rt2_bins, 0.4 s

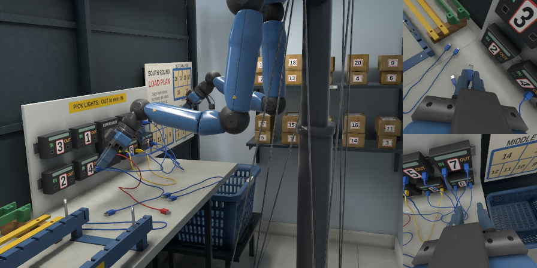R 505 -303 248, 70 0 -71, -1 -100 0, 34. L 544 327 162, 48 43 -77, 67 -75 0, 15. Base. Camera -189 1410 495, 33 -93 -19, -94 -33 -3

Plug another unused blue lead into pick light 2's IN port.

0 128 128 128 128 128 128 163 147 150 145 127 128 75 255 128 128 128
